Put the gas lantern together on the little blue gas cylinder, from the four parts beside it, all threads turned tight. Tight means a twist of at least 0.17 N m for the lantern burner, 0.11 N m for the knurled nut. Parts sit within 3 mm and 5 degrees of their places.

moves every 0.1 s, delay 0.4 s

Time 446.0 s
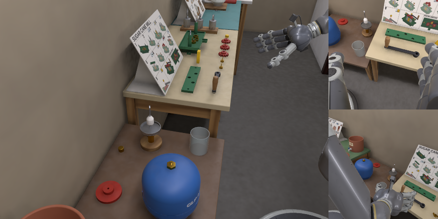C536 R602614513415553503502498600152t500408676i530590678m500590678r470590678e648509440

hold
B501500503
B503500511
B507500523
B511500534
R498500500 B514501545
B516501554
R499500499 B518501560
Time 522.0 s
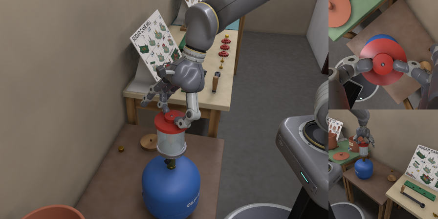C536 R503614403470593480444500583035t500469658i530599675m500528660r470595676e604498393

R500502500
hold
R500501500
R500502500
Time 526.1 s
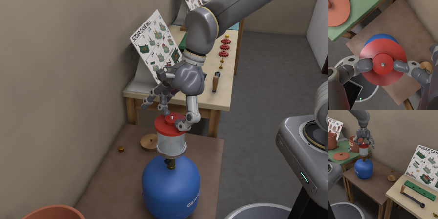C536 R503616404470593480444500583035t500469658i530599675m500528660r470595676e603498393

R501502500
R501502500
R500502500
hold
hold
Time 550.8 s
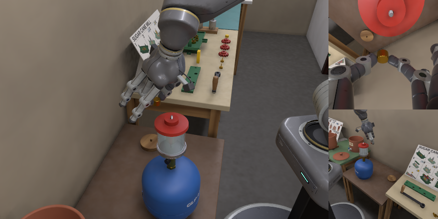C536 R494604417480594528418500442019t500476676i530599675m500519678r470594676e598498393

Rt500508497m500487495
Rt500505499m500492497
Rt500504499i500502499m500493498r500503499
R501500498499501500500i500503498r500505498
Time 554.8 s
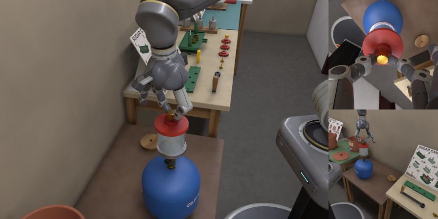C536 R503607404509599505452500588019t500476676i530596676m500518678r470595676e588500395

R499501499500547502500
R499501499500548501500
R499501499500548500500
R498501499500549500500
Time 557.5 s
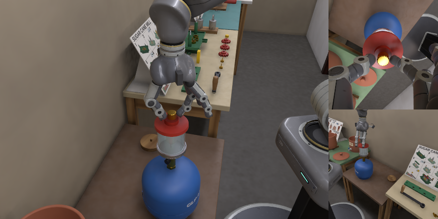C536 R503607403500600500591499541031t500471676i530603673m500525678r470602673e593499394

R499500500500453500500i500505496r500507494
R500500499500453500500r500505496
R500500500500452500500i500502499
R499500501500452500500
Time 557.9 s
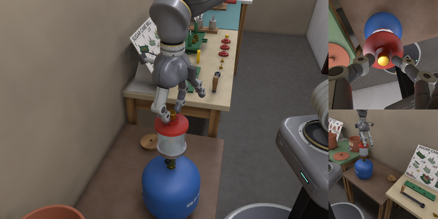C536 R503607404500600500541500591033t500471676i530621660m500527678r470620661e593499394

R499500500500453500500
R500500499500453500500
R500499500500453500500
R500499500500453500500i500502498
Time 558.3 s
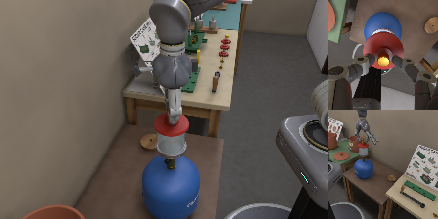C536 R503607404500600500469500595033t500471676i530625657m500527678r470625657e593499394

R500500500500452500500
R500500499500452500500
R500500499500453500500
R500500500500453500500
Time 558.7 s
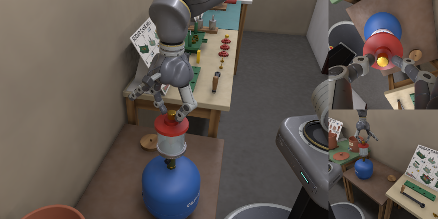C536 R503607404500600500413500550033t500471676i530623658m500527678r470625657e593499394

R500500500500453500500
R500500500500452500500
R500500500500452500500
R500500500500453500500
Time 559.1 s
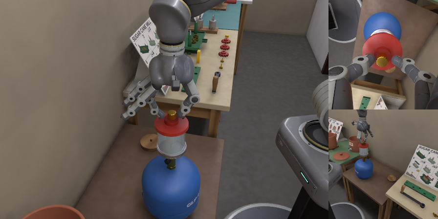C536 R503607403500600500402500479033t500471676i530623659m500527678r470625657e593499394

R501500499500453500500
R501500499501452500500
R500500500501453500500
R500500500500453499500
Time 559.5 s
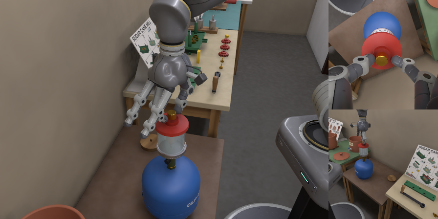C536 R503607403500600500441499419033t500471676i530623659m500527678r470625657e593499394

R501500501500453499500
R501500501500453500500
R500500500500467500500
R500500500500487500500
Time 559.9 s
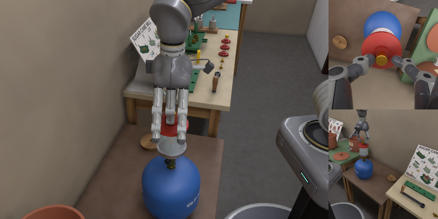C536 R503607403500600500511500401033t500471676i530623659m500527678r470625657e593499395

hold
hold
Rt500505500i500502498m500495500
R501500501
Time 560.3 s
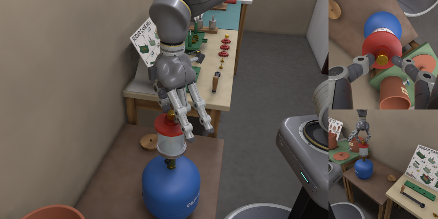C536 R503607403500600500556500417033t500471676i530623659m500527678r470625657e593499395

Rm500495500
R501499501500501500500t500499500m500495500
Rt500499500m500495500
R500500500500502500500m500495500
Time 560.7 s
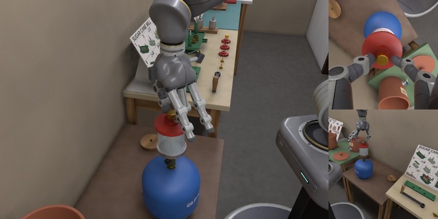C536 R503607403500600500555500417027t500474676i530622659m500524678r470625657e594499395

R500500500500503500500t500503499i500502498m500496498
R500500500500506500500t500507498i500499500m500491496r500495504
R499500500500514500500t500510497i500496504m500487494r500493506
R499500500500524500500t500510497i500493505m500486495r500492506
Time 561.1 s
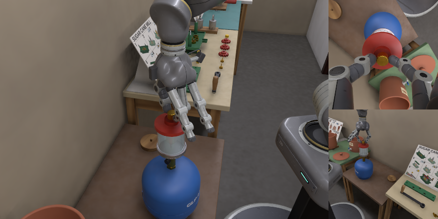C536 R504607403500600500554500416023t500474676i530622659m500520679r470625657e594499395

R499500500500535500500i500493505r500492506
R499499500500543500500i500492506r500492506
R500499500500546500500i500492505m500486495r500492505
R500500500500547500500i500493504r500492505
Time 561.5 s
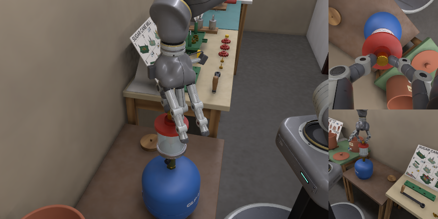C536 R503607403500600500534500406020t500476675i530616664m500519678r470618662e593499395

R500500500500547500500r500492505
R499499501500548500500i500494503r500492505
R500499501500549500500i500493504r500492504
R500500501500549500500i500493503r500492504
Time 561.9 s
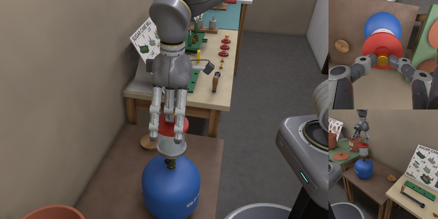C536 R503607403500600500467500406020t500476675i530606671m500519678r470608669e593499394

R500499501500549500500i500495502r500493503
R500499501500549500500
R500500500500548500500i500497501
R500499500500548500500
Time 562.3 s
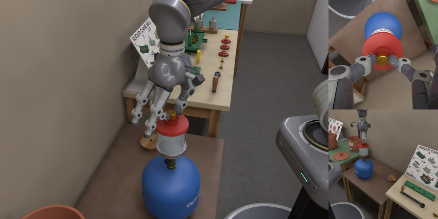C536 R503607404500600500412500453020t500476675i530599675m500519678r470599674e593499394

R501499501500549500500
R501499501500549500500
R501499500500549500500
R501500500500549500500
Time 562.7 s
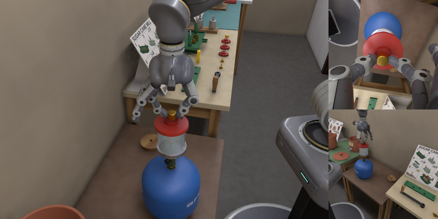C536 R503607404500600500403500526020t500476675i530595676m500519678r470595676e593499394

R501499500500548500500
R501499500500547500500
R501499500500546500500
R501499500500546500500
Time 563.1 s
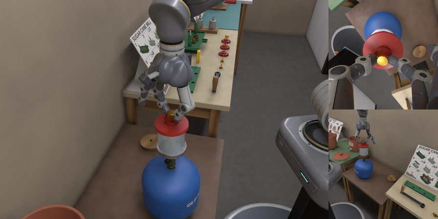C536 R503607404500600500447500585020t500476675i530594676m500519678r470595676e593499394

R501499499500547500500
R501499499500547500500
R500499499500547500500
R500499499501547500500
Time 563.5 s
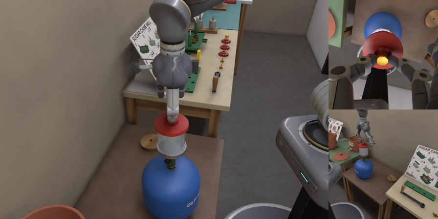C536 R503607404500600500516500599020t500476675i530594676m500519678r470595676e593499394

R500499499501547500500
R500499499500546500500
R500499499500544500500
R500499500500529500500
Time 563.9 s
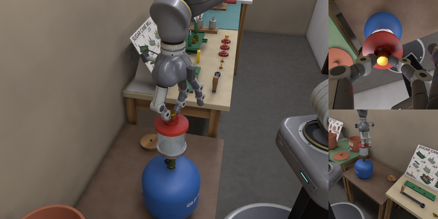C536 R503607404500600500578500563020t500476675i530594676m500519678r470595676e593499393

hold
hold
R500499500500500500500
hold
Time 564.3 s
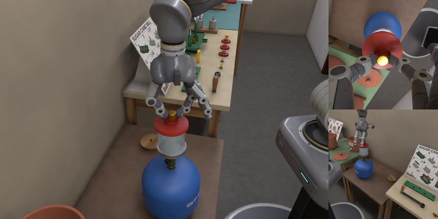C536 R504607404500600500600500508020t500476675i530594676m500519678r470595676e593499393

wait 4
R500498500
hold
hold
Rt500507498m500489496
R500499500500499500500t500503499m500496499
Rt500499500m500501500
R500499500500497500500t500498500m500502500
R500499500500487500500t500497500m500503500
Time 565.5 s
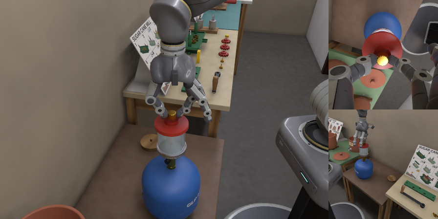C536 R504607404500600500600500507020t500476675i530594676m500519678r470595676e593499393

R500499500500476500500t500496500m500503500
R500500500500465500500i500504498m500505500r500504498
R500500501500457500500t500499500i500517491r500517491
R500500501500453500500t500499500i500520489r500520489
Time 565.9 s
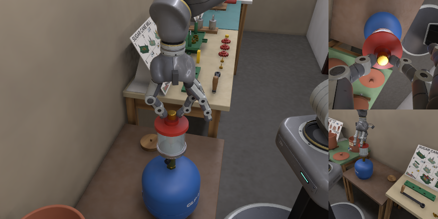C536 R503607404500600500599500516025t500474676i530594676m500522678r470595676e593499393

R500500500500452500500i500516490r500516490
R500500500499452500500i500513490r500513491
R500500500499452500500i500511492r500510492
R499500500500453500500r500507494
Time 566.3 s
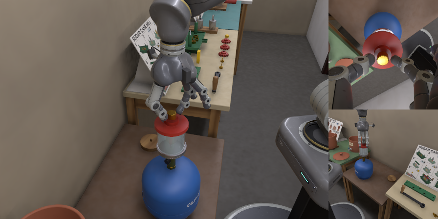C536 R503607404500600500571500570032t500471676i530608669m500526678r470609669e594499393

R499500500500453500500i500504497r500504497
R500500500500453500500
R500500500500452500500r500501499
R500500500500452500500
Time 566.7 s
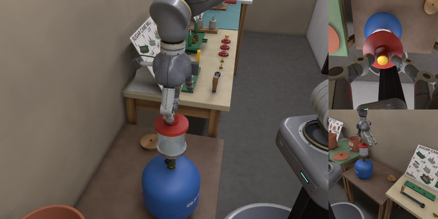C536 R503607404500600500505500600033t500471676i530624658m500527678r470622659e593499393

R499500500500452500500
R500500500500453500500
R500499500500453500500r500503497
R500499499500453500500r500503497
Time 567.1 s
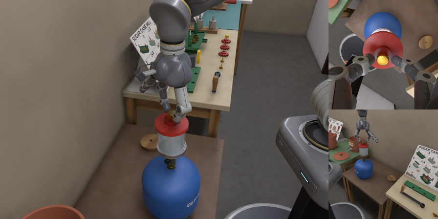C536 R503607404500600500437500577033t500471676i530624657m500527678r470622659e593499394

R500500499500452500500
R500500499500452500500r500503497
R500500500500453500500r500503497
R500500500500453500500r500503497
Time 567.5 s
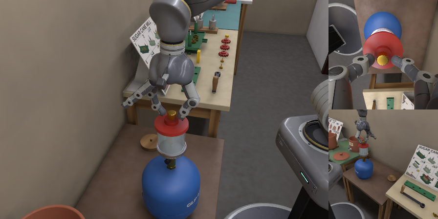C536 R503607404500600500401500515033t500471676i530625657m500527678r470620661e593499394

R500500500500453500500r500506494
R500500500500453500500
R501500500500452500500
R501500500501452500500
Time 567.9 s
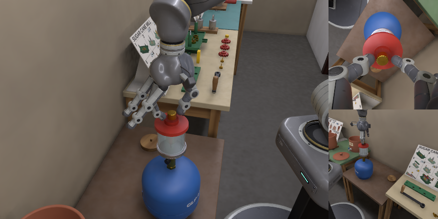C536 R503607403500600500416500445033t500471676i530625657m500527678r470618663e594499394

R501500500501453500500
R500500500500453500500
R500500500500453500500
R500500500500453500500
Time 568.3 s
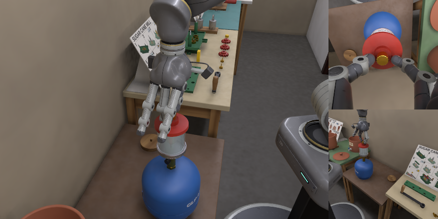C536 R503607403500600500475500403033t500471676i530625657m500527678r470619662e594499394

R501500500500467500500
R500500500500487500500
hold
hold
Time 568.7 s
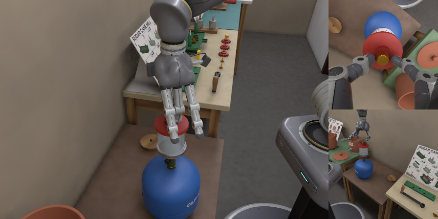C536 R503607403500600500546500411033t500471676i530625657m500527678r470619662e594499394

hold
hold
hold
R501500500
hold
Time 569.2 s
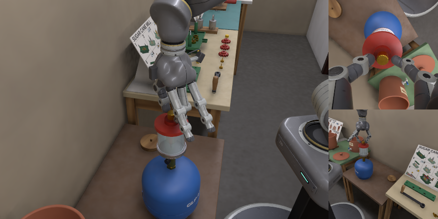C536 R503607403500600500556500417033t500471676i530625657m500527678r470619662e594499394

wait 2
R499501501t500505500m500494500
R499502501
Rt500505500m500494500
R500500500500501500500t500505500m500494499
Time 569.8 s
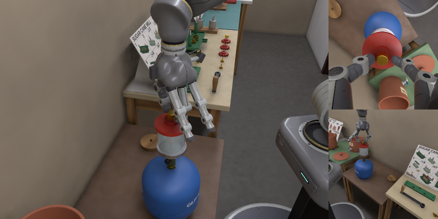C536 R504607403500600500555500417033t500471676i530625657m500527678r470619662e594499394

Rt500505500m500499499
R500500500500502500500t500503499i500499500m500494498r500505495
R500500500500503500500t500506498i500496503m500488496r500502498
R501500499500505500500t500508496i500493506m500483494r500498502
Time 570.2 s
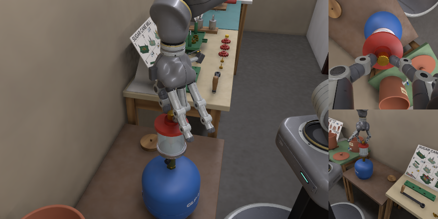C536 R503607404500600500555500416022t500476676i530625657m500521679r470619662e594499394

R500500500500514500500i500492506r500495504
R500500500500525500500t500510496i500492506r500494504
R500499500500535500500t500510497i500492506r500494504
R500499500500543500500i500492505r500494504
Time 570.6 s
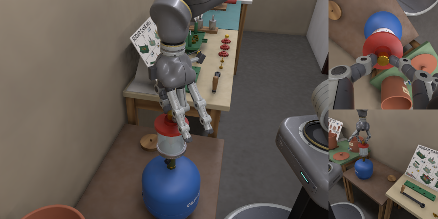C536 R503607403500600500551500414020t500476676i530621660m500520678r470617664e594499394

R499499500500547500500i500492505r500493504
R499499500500548500500i500492505r500493504
R500500500500548500500i500492505r500495503
R500500500500549500500i500492505r500494503
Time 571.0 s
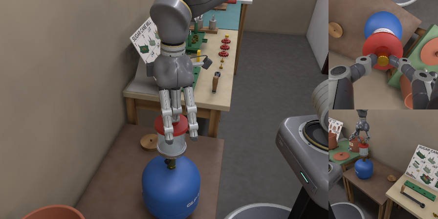C536 R503608403500600500502500400020t500477675i530611668m500519678r470610669e593499394

R499499500500549500500
R499499500499549500500
R500499501499549500500i500499500r500497501
R500499501500549500500r500497501
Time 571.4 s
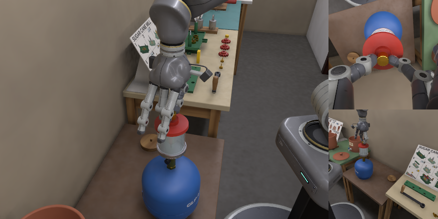C536 R503608404500600500434500425020t500477676i530601674m500519678r470602673e593499394

R500500500500549500500r500496501
R500499500500549500500i500498501
R500499501500549500500
R500500500500548500500
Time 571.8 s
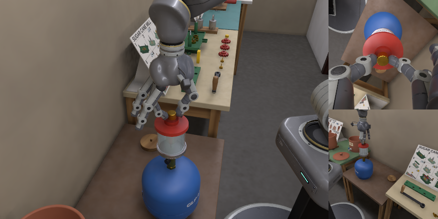C536 R503608404500600500400500491020t500476676i530597675m500519678r470597675e593499394

R500499500500549500500
R500499501500549500500
R500499500500547500500
R500499500501546500500
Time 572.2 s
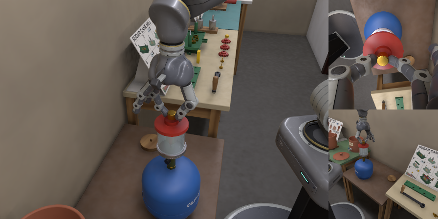C536 R503608404500600500421500561020t500476676i530596676m500519678r470594676e593499393

R500499500501547500500
R500499500500547501500
R500499500500547501500
R500499500500547500500
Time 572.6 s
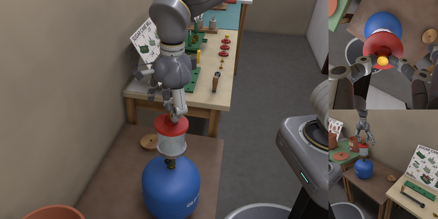C536 R503608404501600500482500598020t500476676i530596676m500519678r470594676e593499393

R500499500500547500500
R500499500500546500500
R500499500500546500500
R500499500500547500500
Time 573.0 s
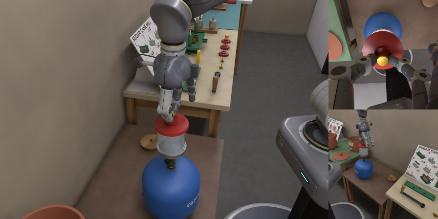C536 R503608404500600500552500585020t500476676i530596676m500519678r470594676e593499393

R500499500500544500500
R500499500500527500500
hold
hold
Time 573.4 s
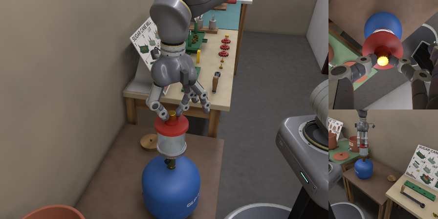C536 R503608404500600500595500530020t500477676i530596676m500519678r470594676e593499393

hold
hold
hold
R500498501
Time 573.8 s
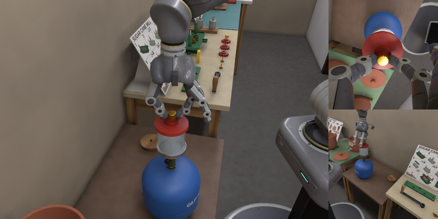C536 R503608404500600500600500507020t500477676i530596676m500519678r470594676e593499393

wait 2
Rt500508497m500489496
Rt500503499m500496499
R500499500500499500500t500499500m500501500
R500499500500497500500t500498500m500502500
R500499501500488500500t500496500m500503500
R500499501500476500500t500496500m500503500
R500500500500464500500t500496500i500514492m500505499r500514493
